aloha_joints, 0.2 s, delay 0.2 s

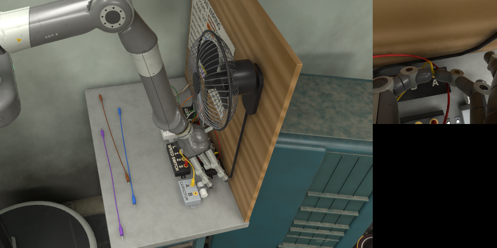R joints 10 69 -4 95 9 -24 101, 728 -173 61, 58 -19 -79, -31 -95 0, 3, tips 0 -17 159, 30 94 176, 0 9 161, -30 94 177. Torso joints 959. Base. Camera 222 -960 1211, 30 61 -73, 93 -37 7
[0.167, 1.205, -0.077, 1.656, 0.158, -0.421, 1.770, 0.02, 0.000, -0.017, 0.159, 0.030, 0.094, 0.176, 0.000, 0.009, 0.161, -0.030, 0.094, 0.177, 0.959, 0.000, 0.000, 0.000]

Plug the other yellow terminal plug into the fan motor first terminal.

[0.187, 1.225, -0.062, 1.595, 0.104, -0.290, 1.740, 0.00, 0.000, -0.001, 0.150, 0.030, 0.094, 0.176, 0.000, -0.015, 0.145, -0.030, 0.094, 0.177, 0.959, 0.000, 0.000, 0.000]
